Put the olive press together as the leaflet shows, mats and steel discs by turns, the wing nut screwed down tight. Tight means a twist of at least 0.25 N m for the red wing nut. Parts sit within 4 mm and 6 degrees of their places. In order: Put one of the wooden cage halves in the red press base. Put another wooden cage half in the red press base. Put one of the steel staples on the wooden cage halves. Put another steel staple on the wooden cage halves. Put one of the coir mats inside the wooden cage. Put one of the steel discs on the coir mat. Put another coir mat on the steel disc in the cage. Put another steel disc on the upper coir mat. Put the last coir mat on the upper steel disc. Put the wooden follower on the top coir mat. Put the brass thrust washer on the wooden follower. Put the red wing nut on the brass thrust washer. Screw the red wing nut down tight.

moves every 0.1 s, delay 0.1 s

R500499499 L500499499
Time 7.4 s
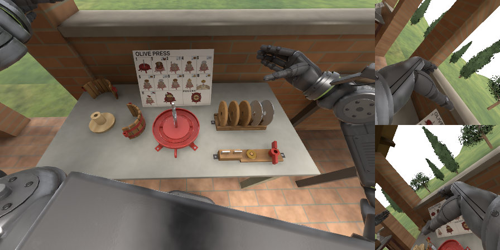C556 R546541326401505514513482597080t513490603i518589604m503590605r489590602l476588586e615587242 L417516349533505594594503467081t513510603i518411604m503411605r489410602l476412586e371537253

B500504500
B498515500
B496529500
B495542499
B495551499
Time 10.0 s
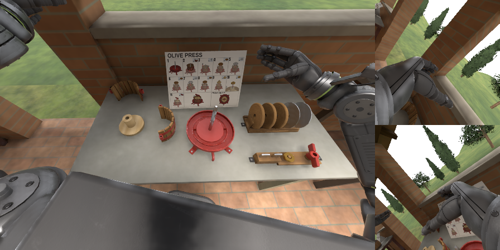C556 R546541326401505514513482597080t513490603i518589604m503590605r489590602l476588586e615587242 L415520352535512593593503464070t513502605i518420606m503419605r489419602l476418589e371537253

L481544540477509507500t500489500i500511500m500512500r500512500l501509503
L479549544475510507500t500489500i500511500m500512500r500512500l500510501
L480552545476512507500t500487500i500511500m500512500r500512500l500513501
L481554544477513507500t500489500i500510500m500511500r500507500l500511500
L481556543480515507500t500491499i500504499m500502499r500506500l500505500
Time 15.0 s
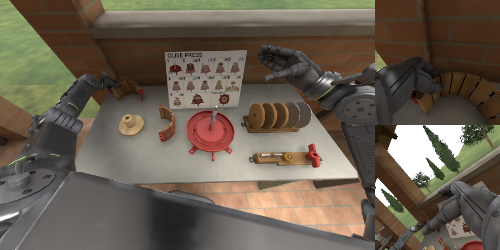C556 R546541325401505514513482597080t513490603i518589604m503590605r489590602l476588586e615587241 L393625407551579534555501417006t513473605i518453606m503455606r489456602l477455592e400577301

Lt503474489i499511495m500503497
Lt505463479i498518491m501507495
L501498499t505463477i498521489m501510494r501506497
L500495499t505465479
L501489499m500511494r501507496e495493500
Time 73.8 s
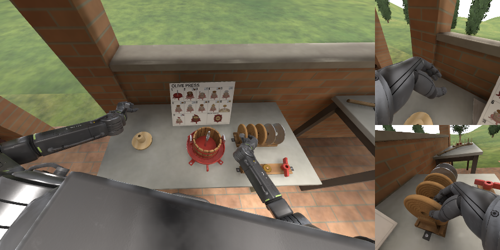C556 R586664339497564576600500503010t513525604i520548605m505549605r492534556l482533550e579619234 L427622361542566562579507439026t513480604i518441606m504442605r490441602l477440591e377570270

R500483499t502523492i498488496m499491496l501500498
R501474499t502521492i497488495
R501464499m500491496r500500498l501501498
R501457499r500500498e512495499
R500456499r500500498l500500498e512495500
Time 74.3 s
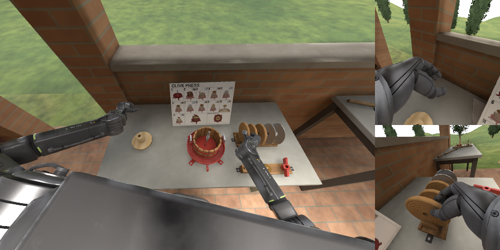C556 R586653339497565576600500503007t512528604i519547605m506548605r492534552l483534547e581618232 L427622361543566562579507439026t513480604i518441606m504442605r490441602l477440591e377570270

R500458500e511495502
R500467500r500500498l500500498
R501477499
R501487499
Ri498488495r500501498l500501499
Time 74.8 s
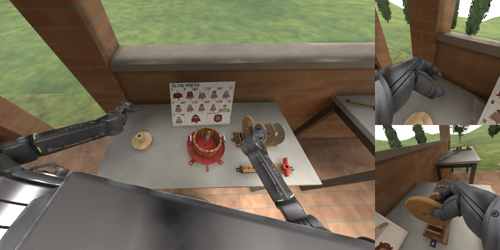C556 R586640339497565576600500503007t512528604i519547605m506548605r492534549l482533544e585617233 L427622361543566562579507439026t513480604i518441606m504442605r490441602l477440591e377570270

hold
hold
hold
R497496492500500505500
R493491483500500510500t503520492r500501499l500501499
R487483468499500520500e507497475
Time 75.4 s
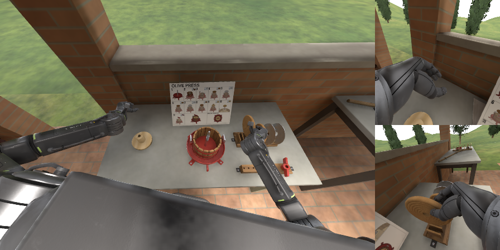C556 R585639338496564576600503503007t512528604i520547605m506548605r492535548l482534544e585617231 L427622361542566562579507439026t513480604i518441606m504442605r490441602l477440591e377570269

R481476456499501529500e509495466
R476472447498501537500e509494460
R472471445498500540500e509492458
R468473452498500542500e510490464
R464477462498500542500e513487473
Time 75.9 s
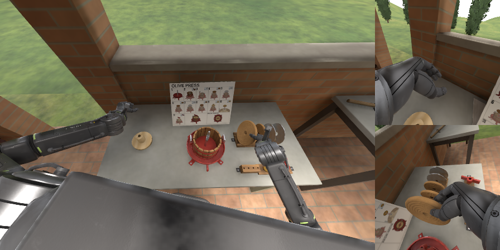C556 R575629319468557575588547502007t512528604i520547605m506548605r492535547l482535543e588614215 L427622361543566562579507439026t513480604i518441606m504442605r490441602l477440591e377570270

R459484478497500543500e517486487
R454490491497499543500e512492498
R448496507497499544500e495505509
R444501518497500545500e477517517
R441504527498500545500e464523522
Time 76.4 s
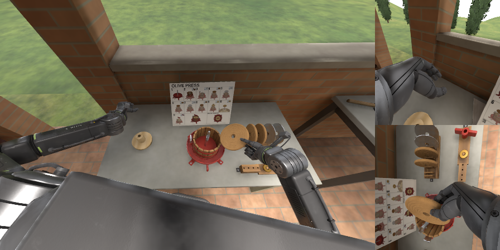C556 R555623314440530574544590499007t512528604i520547605m506548605r492535547l482535543e589614215 L427622361542566562579507439026t513480604i518441606m504442605r490441602l477440591e377571270

R442507529498500542500
R456512522499500532500e460519514
R473515514499500520500e470513506
R488513505t504519493i498487495r499501500
R496507501500500504500
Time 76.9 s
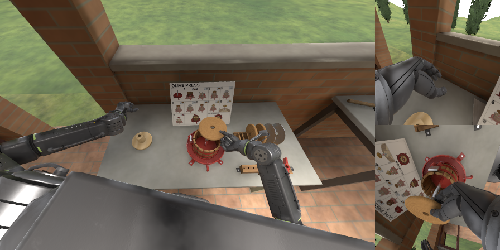C556 R536626324432501574497600496007t512528604i520547605m506548605r492535547l482535543e575621220 L427622361543566562579507439026t513480604i518441606m504442605r490441602l477440591e377570269

hold
hold
hold
R500501499
R500504499500500502500
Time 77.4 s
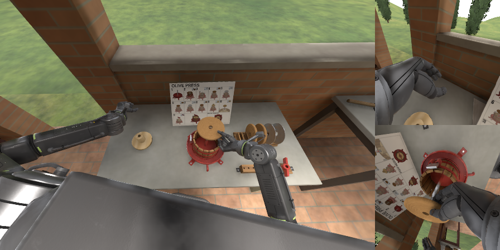C556 R535627324432499574495600496007t513527604i522546605m506548605r491536547l482535543e574621220 L427622361543566562579507439026t513480604i518441606m504442605r490441602l477440591e377570270

R500509498500500503500
R500513498501500505500
R500515498501500505500
R500516498501501504500
R500515499t504521492
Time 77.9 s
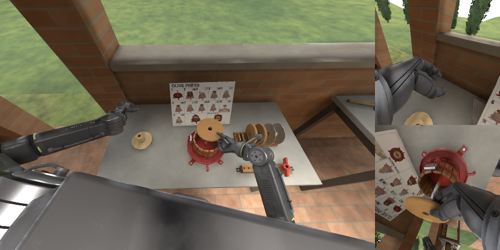C556 R535632324432495574490599497007t513527604i522546605m506548605r491536547l482535543e573621218 L427622361543566562579507439026t513480604i518441606m504442605r490441602l477440591e377570270

R500514499500500501500
R501514499
R501514498499500500500
R501515498496500497500
R501514499492500493500
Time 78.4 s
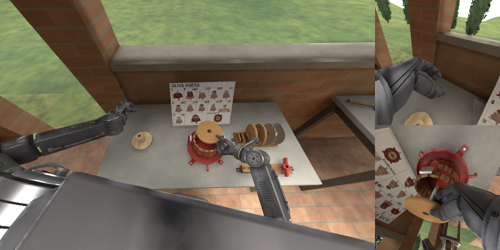C556 R535639324433495574488599496007t513527604i522546605m506548605r491536547l482535543e572621217 L427622361543566562579507439026t513480604i518441606m504442605r490441602l477440591e377570270

R500511499490500490500t505520492i495488494m499492497
R501508499489500490500
R501504499492500493500
hold
hold
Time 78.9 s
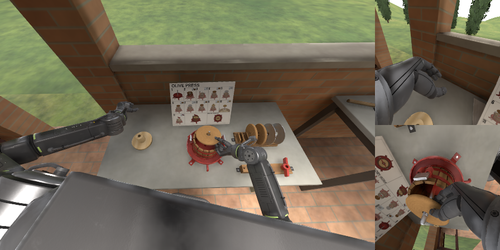C556 R535643324433513573500599483007t515527604i520547605m506547605r491536547l482535543e572622221 L427622361543566562579507439026t513480604i518441606m504442605r490441602l477440591e377570270

R500499499
hold
Rt502520492i498486494m499494497
R501500499t501510497i499493497m499497499
Rt500501500i499500500m500499500
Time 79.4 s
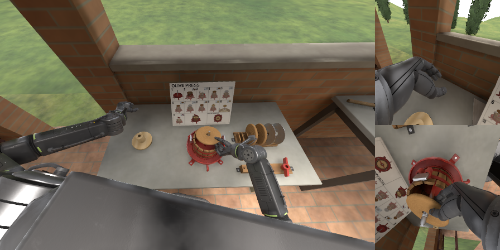C556 R534643324433513573501598483007t515527604i521547605m506547605r491536547l482535543e572622221 L427622361543566562579507439026t513480604i518441606m504442605r490441602l477440591e377570270

R502499498t500499500i499501500m500501500
Rt501499500i499502500m501502500
Rt501499500i500502500m500503500
Rt501499500i499503500m500503500
R502499497t499496500i500507500m500506500r500498502l500499503
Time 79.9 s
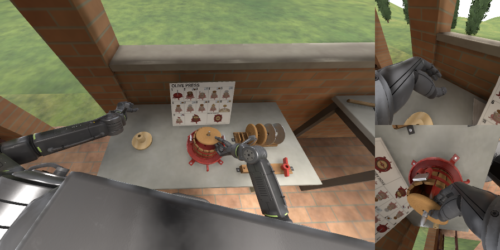C556 R535643324433513573501598483013t515524605i520550606m506550605r491536547l482535543e572622221 L427622361543566562579507439026t513480604i518441606m504442605r490441602l477440591e377570270

R505499494t498497500m500505500r500499503
R511497487t498499500i500504500r500498505l501498505
R519496480i500501500m499501500r500499504l500499503
R529496477501500495500t499502500i500499500m499499500r500500502l500500502
R540497481502499489500r500500502l500500501
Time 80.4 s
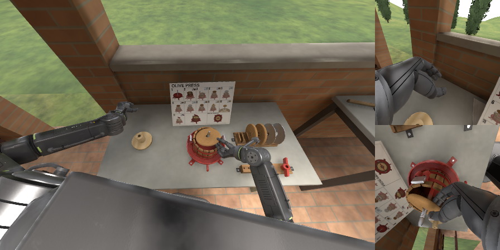C556 R539642319433513573501598483022t513522605i520556606m506556605r491534552l482533547e576620215 L427622361543566562579507439026t513480604i518441606m504442605r490441602l477440591e377570270

R551499490503498480500l500500501
R561502499503497471500r500499502e535483498
R567503505504497466500r500500502l501500501e535483503
R570504507504497463500e532483504
R570505507505498462500e527484503
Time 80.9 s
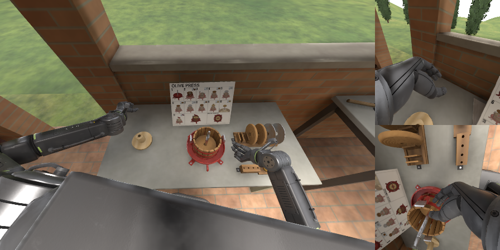C556 R563644317439533572536592488019t513523605i520555606m505555605r491534555l482533549e590613214 L427622361543566562579507439026t513480604i518441606m504442605r490441602l477440591e377571270

R570505507505498461500l500500501
R570505507505498461500
R570505507504497461500l500499501
R569506507504497461500
R569507507505497461500e509493503
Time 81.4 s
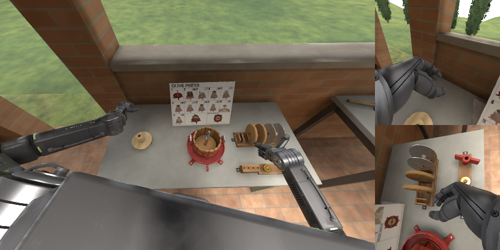C556 R596647321465559573584555497019t513523605i520555606m505555605r491534555l482533550e598608214 L427622361542566562579507439026t513480604i518441606m504442605r490441602l477440591e377570270

R569507507505498462500e506496504
R568507507505498462500e502500506
R559510509504498467500e495506511
R544513513503499474500e490510517
R526515516502499484500
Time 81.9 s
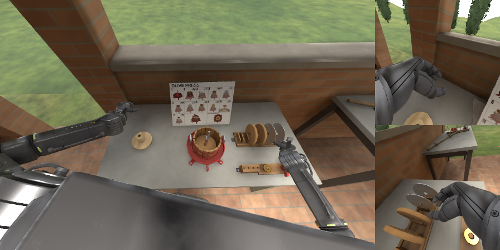C556 R622650325491565576599510502019t513523605i520555606m505555605r491534555l482533550e598607218 L427622361542566562579507439026t513480604i518441606m504442605r490441602l477440591e377570270

R511514515
R503511511
hold
hold
hold
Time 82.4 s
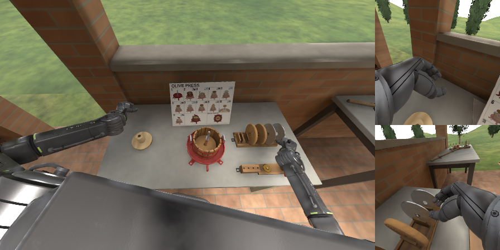C556 R627655330498564577600500503019t513523605i520555606m505555605r491534555l482533550e596610223 L427622361542566562579507439026t513480604i518441606m504442605r490441602l477440591e377570270

hold
R499502503
R499506507
R500511514500501500500
R500516519
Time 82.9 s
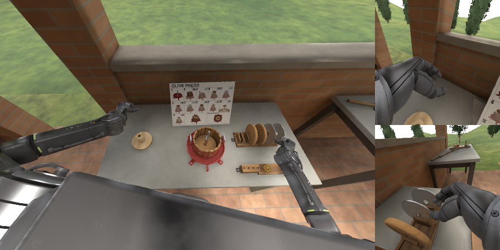C556 R627657332498564577600500503019t513523605i520555606m505555605r491534555l482533550e594611226 L427622361542566562579507439026t513480604i518441606m504442605r490441602l477440591e377570270

R499518521
R498517520t500505500i500496500m500497500
R499513516t500507500i500494500m500495500
R500509511t500507500i500494500m500495500
R500505505t500507500i500494500m500495500
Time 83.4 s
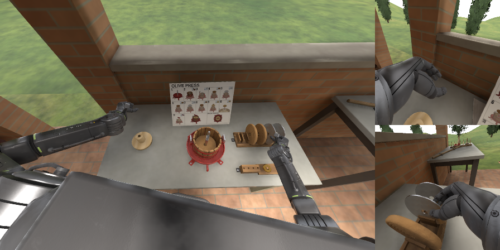C556 R627664340498564577600500502009t513529605i520550606m505551605r491534555l482533550e589614236 L427622361542566562579507439026t513480604i518441606m504442605r490441602l477440591e377570269

Rt500507500i500494500m500495500
Rt500507500i500494500m500495500
Rt500505499i500494499m500495499
Rt501510497i499495498m500497498
Rt503525488i497489494m499491494r500500498l500500498
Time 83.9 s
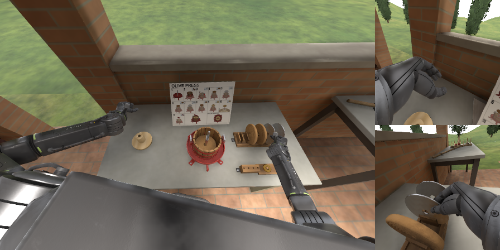C556 R627665341498564577600500502000t513533606i521545606m505546605r491534555l482533550e589614237 L427622361542566562579507439026t513480604i518441606m504442605r490441602l477440591e377570270

Rt505537478i495483491m499485491l501500498
Rt506539474i495480489m499483489r500500497
R500499499t506537476l501501498
Rm499482489r500500498
R500496499i495479489r500500498l500500498
R500491499r500500498l500500498
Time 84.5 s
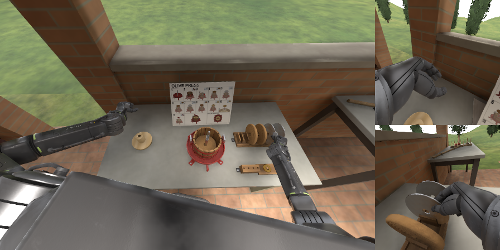C556 R627665341498564577600500502000t513536605i520546606m505546605r491534552l482533547e589614237 L427622361542566562579507439026t513480604i518441606m504442605r490441602l477440591e377570270

R500482499e509496495
R500473499r500500498l500501498e513493493
R500463499e516491491
R500457499e517489491
R500454498m498483490r500501498l500501498e517489492
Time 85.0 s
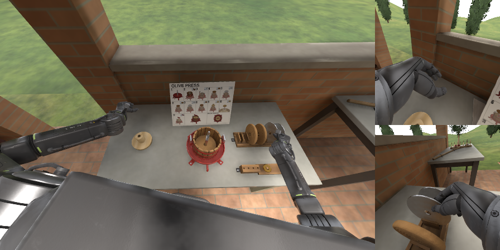C556 R627655341498565576600500502000t513536605i520545606m506546605r492534549l482534544e594611233 L427622361542566562579507439026t513480604i518441606m504442605r490441602l477440591e377570269

R500456498e516489494
R500465499e513491496
R500476499e509494499
R500486499r500501499e504497500
Re502499500
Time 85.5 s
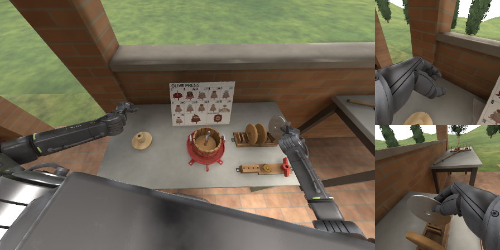C556 R626640341498565576600500502000t513536605i520545606m505546605r492535548l482535543e599608231 L427622361542566562579507439026t513480604i518441606m504442605r490441602l477440591e377570270

hold
hold
hold
R500494499
R500487499
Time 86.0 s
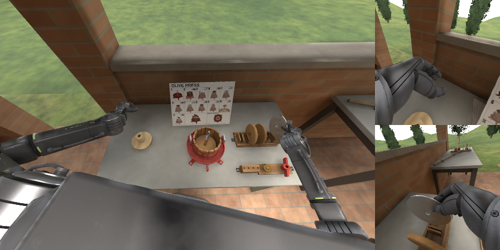C556 R627639341498565576600500502000t513536605i520545606m505546605r492535547l482535543e599607231 L427622361542566562579507439026t513480604i518441606m504442605r490441602l477440591e377570269

R499477498
R496469495501500502500
R485469486501500508500e511490488
R473474475500500515500e511490480
R461481465499500521500e508492471
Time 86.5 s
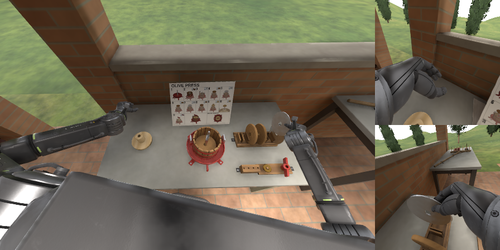C556 R624630338495564577600505502000t513536605i520545606m505546605r492535547l482535543e603604227 L427622361542566562579507439026t513480604i518441606m504442605r490441602l477440591e377570269

R453487458499500526500e504494466
R449490454499499529500
R448491454499499530500
R447492456499499530500
R445493461499499530500e491499469
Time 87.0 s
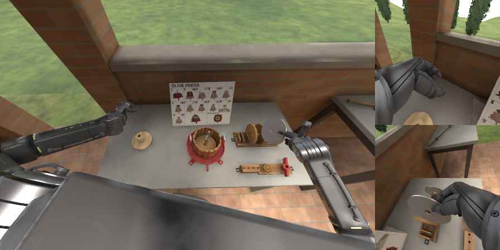C556 R603624321471559576590543501000t513536605i520545606m505546605r492535547l482535543e602603212 L427622361543566562579507439026t513480604i518441606m504442605r490441602l477440591e377570270

R444495469499499530500e498494477
R442496478499499530500e497497486
R441498489499500531500e491507498
R438500499499500531500e482518507
R436502509499499531500
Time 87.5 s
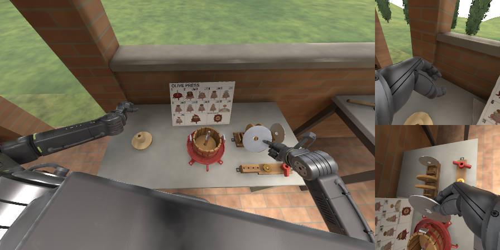C556 R578622311449542575564577500000t513536605i520545606m505546605r492535547l482535543e598605207 L427622361542566562579507439026t513480604i518441606m504442605r490441602l477440591e377570270

R434503517499499531500
R433504521499499531500
R432505523499499531500
R433505523499499530500
R437506522499499528500
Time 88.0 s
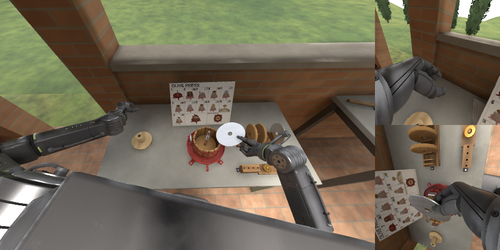C556 R550624319435518574525597499000t513536605i520545606m506546605r492535547l482535543e583617217 L427622361542566562579507439026t513480604i518441606m504442605r490441602l477440591e377570270

R453510516500500521500
R471513509500500514500
R487511503e484505500
hold
hold
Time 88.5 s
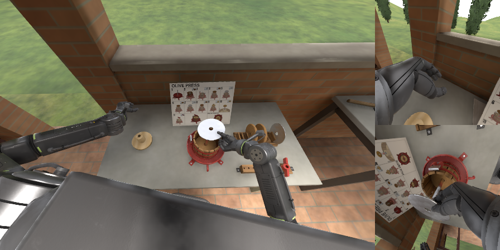C556 R535628324432503574501600498000t513536605i520545606m506546605r492535547l482535543e573621220 L427622361542566562579507439026t513480604i518441606m504442605r490441602l477440591e377570270

hold
hold
R500502498502500502500
R500505498504500505500
R500511498506500509500
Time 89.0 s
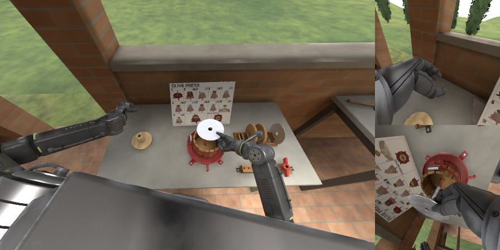C556 R534629324432500574499600499000t513536605i520545606m506546605r492535547l482535543e572621219 L427622361543566562579507439026t513480604i518441606m504442605r490441602l477440591e377570269

R500516498508500511500
R500518498508500511500
R501518498507500508500
R502516498504500505500
R501516498
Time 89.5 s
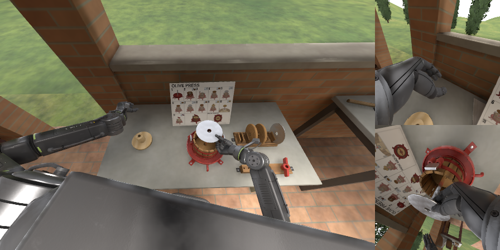C556 R534636324433485573486599508000t513536605i520545606m506546605r492535547l482535543e571621215 L427622361543566562579507439026t513480604i518441606m504442605r490441602l477440591e377570270

R501516498499500500500
R500516499497500497500
R500512499492500492500t507537476r500501500
R500508499487500488500
R500504499489501490500
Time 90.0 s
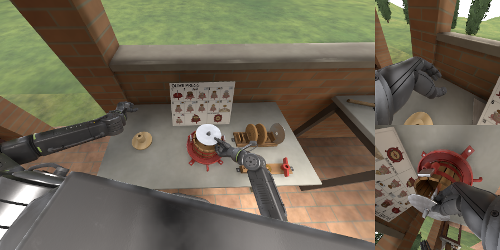C556 R534642324432495573493600501000t513536605i520545606m506546605r492536547l482535543e571622216 L427622361542566562579507439026t513480604i518441606m504442605r490441602l477440591e377570270

hold
hold
R501499499
hold
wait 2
R501499498500500500500t505529484i496484492m499487493
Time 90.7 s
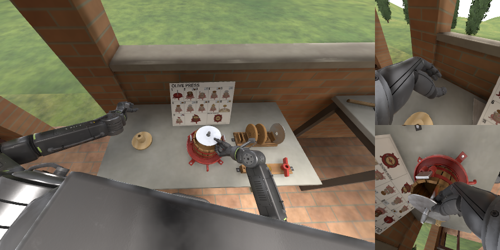C556 R534643324433503574499600495000t513536605i520545606m506546605r492536547l482535543e570622218 L427622361543566562579507439026t513480604i518441606m504442605r490441602l477440591e377570270

Rt502511496i499494498m499495498
Rt500499500i500501500m501500500
Rt500499500i500501500m503502500
Rt500499500i499501500m501502500
R502499498t500499499i499500499m501501499
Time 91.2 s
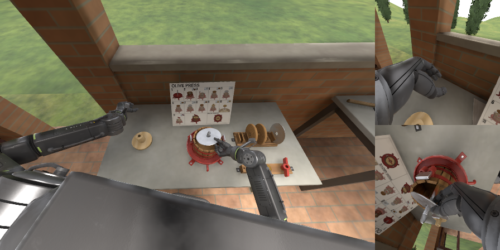C556 R534643324433503574499600494004t513532605i521550607m505550606r492536547l482535543e570622218 L427622361543566562579507439026t513480604i518441606m504442605r490441602l477440591e377570270

R505498495t500495499i499502499m501502499r500499501l500500501
R509497490t500494498i499503498m500504498r500500503
R516496483500500499500t500494499i500504498r500499504l500499503
R525495478500500497500t500497500i500502499m499504499r500497504l501498505
R534497480501499489500t500494500i500507500m500507500r500498505
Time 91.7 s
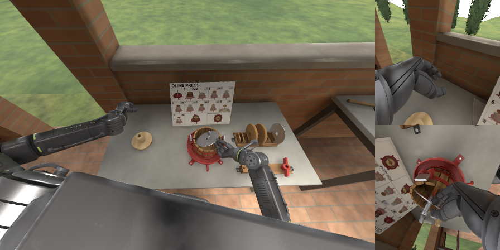C556 R538642320433504574499600494015t513526604i520554604m505555604r492535550l482534545e574620213 L427622361543566562579507439026t513480604i518441606m504442605r490441602l477440591e377570270

R541499486502499480500t500492501i500507501m500507501l500500503
R547501495502499470500m500504501r500501503l500500501
R551504502502499463500t500496500m500500501r500500502l500500501
R553505506503500458500m500499500l500500501
R554505508503500456500e517493507
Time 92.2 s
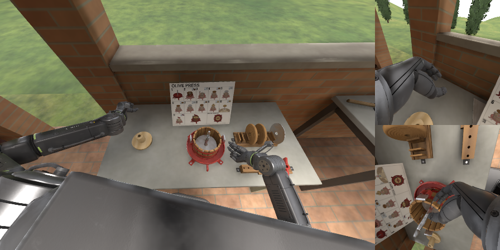C556 R556644317437526573536593497030t513518605i520561605m505561605r492534555l482533549e583616211 L427622361543566562579507439026t513480604i518441606m504442605r490441602l477440591e377571270

R553505508503500456500l500500501e515494507
R553505508503500456500
R553507507503500456500
R553507507503500455500
R552507507503500455500e502500506
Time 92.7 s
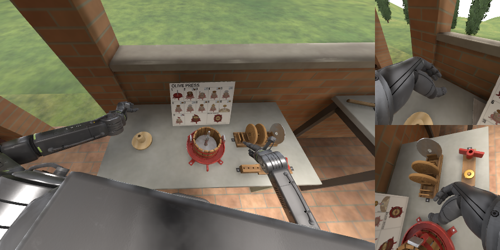C556 R580647321464556575585553501030t513518604i520561605m505561605r492533556l482533550e587614213 L427622361542566562579507439026t513480604i518441606m504442605r490441602l477440591e377570270

R549508509503500457500e501501508
R540511512502500465500
R529515516502500474500
R515515516501500485500
R506513514
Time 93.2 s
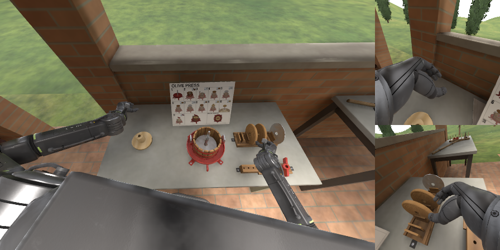C556 R599652326495564576600504503030t513518604i520561605m505561605r492533556l482533550e586616218 L427622361542566562579507439026t513480604i518441606m504442605r490441602l477440591e377570270

R501508509
hold
hold
hold
R500502502
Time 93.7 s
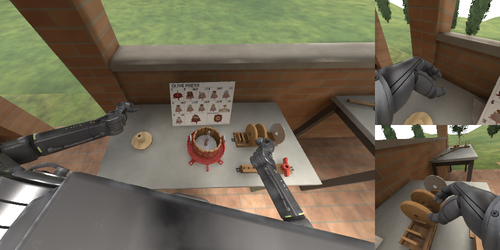C556 R600655329498564577600500503030t513518604i520561605m505561605r492533556l482533550e585617221 L427622361542566562579507439026t513480604i518441606m504442605r490441602l477440591e377570270

R500506506
R500512513
R500516519
R500518521
R499517520t500502500i500497500m500497500
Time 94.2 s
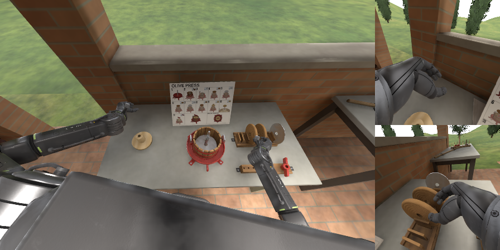C556 R599660335498564577600500503030t513518604i520561605m505561605r492533556l482533550e582618227 L427622361542566562579507439026t513480604i518441606m504442605r490441602l477440591e377570270

R500514516t500504500i500495500m500495500
R500509511t500504500i500495500
Rt500504500i500495500m500495500
Rt500503500i500495500m500495500
Rt500503500i500495500m500495500
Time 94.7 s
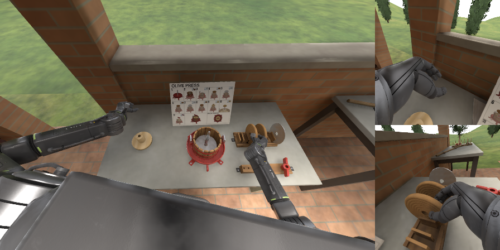C556 R599664340498564577600500503018t513523604i520554605m505554605r492533556l482533550e579619233 L427622361542566562579507439026t513480604i518441606m504442605r490441602l477440591e377570270

Rt500503500i500495500m500495500
Rt500504500i500495500m500495500
Rt500504500i500495500m500495500
Rt500501500i500499500m500499500
Rt501508498i499496498m500497498r500500499l501500499
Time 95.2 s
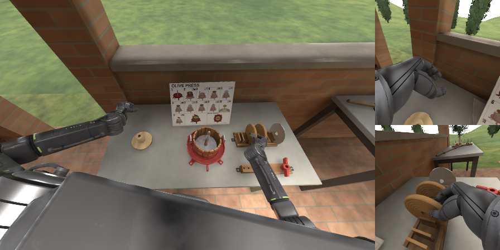C556 R599664340498564577600500503011t513525605i520549606m505549606r492533556l482533550e579619233 L427622361542566562579507439026t513480604i518441606m504442605r490441602l477440591e377570270

R500497499t501516494i498493497m499493496r500500497l501500498e505498500
R500492499t502521492i498490496m499491495
R500483499l500500498
R500474499i499489496m500490496r500500498l500500498
R501464499r500500498
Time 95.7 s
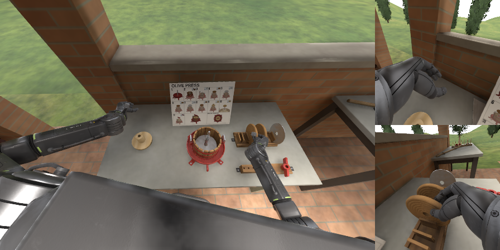C556 R599660340498564576600500503007t513528604i520548605m505548605r492533553l482533547e582618232 L427622361542566562579507439026t513480604i518441606m504442605r490441602l477440591e377570269

R501458499r500500498l500500498
R500456499e514493498
R500458499i497491496r500500498l500501498
R500467499
R501477499
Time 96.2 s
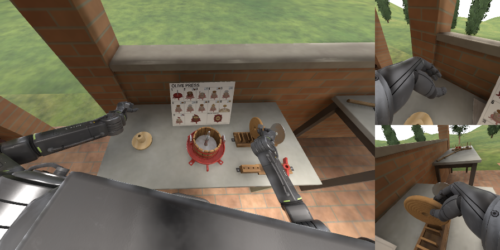C556 R599643340498565576600500503007t513528604i520547605m506548605r492533550l482534544e587616231 L427622361543566562579507439026t513480604i518441606m504442605r490441602l477440591e377570270

R500487499r500501498l500501498
hold
hold
R501499499
Rt503519493r499501499
hold
